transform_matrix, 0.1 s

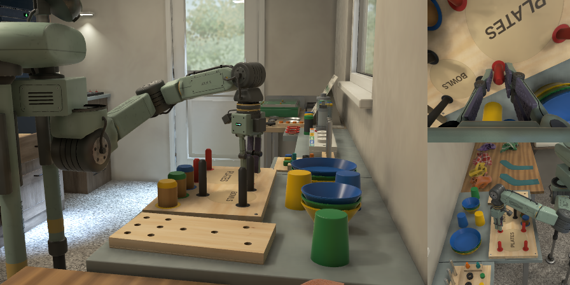R 650 75 70, 0 0 -100, 71 71 0, 25. Base. Camera 501 -1107 351, 5 98 -18, 100 -5 -1
matrix: -0.706 0.708 0.000 0.650 0.708 0.706 0.001 0.075 0.000 0.001 -1.000 0.070; gripper: 0.025
base: 0.000 0.000 0.000

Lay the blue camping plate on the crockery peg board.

matrix: -0.705 0.709 0.000 0.650 0.709 0.705 0.000 0.075 0.000 0.000 -1.000 0.070; gripper: 0.030
